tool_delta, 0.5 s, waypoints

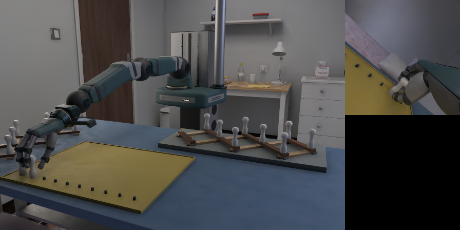R -381 303 757, -20 90 -37, -44 -43 -79, 33, tips 15 23 124, 24 70 125, 6 71 125. Base. Camera 1127, 0 22 98, 100 1 0

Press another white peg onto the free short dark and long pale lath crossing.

R500500500500500500483t500509500i500491500m500491500 B500500500
